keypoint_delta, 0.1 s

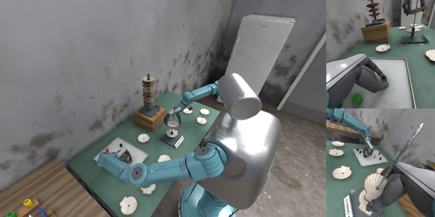R 101 760 800, 1 95 -31, -100 0 -3, 84, tips 15 -3 124, 24 97 126, 7 95 125. L -194 906 588, 50 87 1, 3 0 -100, 6, tips 15 -31 124, 16 -58 125, 6 -44 73. Base. Camera 930, 2 61 79, 100 -4 0

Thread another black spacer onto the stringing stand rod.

R500541500484500500514500501t501512502i499491501m500498500 L500500500500500506500500494t501486496i502512496m500500497
